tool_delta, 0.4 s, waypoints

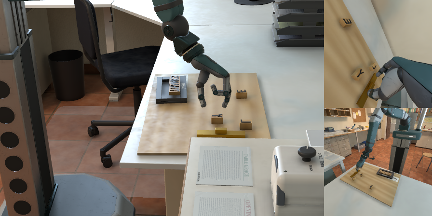R 119 646 1375, -6 93 -37, 100 3 -9, 27, tips 15 18 125, 16 76 126, 6 44 74. Base. Camera 732, -2 43 90, 100 4 0

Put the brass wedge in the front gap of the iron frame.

R474520534500496502501t500500500i500500500m500500500 B500500500
